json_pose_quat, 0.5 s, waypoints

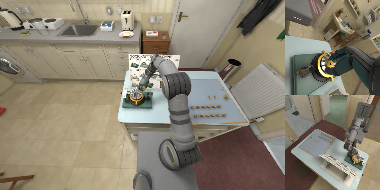R 463 160 155, 0 0 -100, -60 80 0, 21, tips 12 22 105, 20 55 105, 5 56 105. Base. Camera 13 161 699, 58 1 -81, 2 -100 0
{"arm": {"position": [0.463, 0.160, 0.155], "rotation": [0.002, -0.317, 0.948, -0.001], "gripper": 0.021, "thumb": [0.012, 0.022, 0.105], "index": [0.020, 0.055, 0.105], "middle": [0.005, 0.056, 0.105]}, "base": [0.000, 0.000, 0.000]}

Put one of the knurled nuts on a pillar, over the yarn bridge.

{"arm": {"position": [0.425, 0.297, 0.157], "rotation": [0.001, -0.589, 0.808, 0.002], "gripper": 0.007, "thumb": [0.014, 0.035, 0.101], "index": [0.019, 0.049, 0.104], "middle": [0.005, 0.050, 0.102]}}
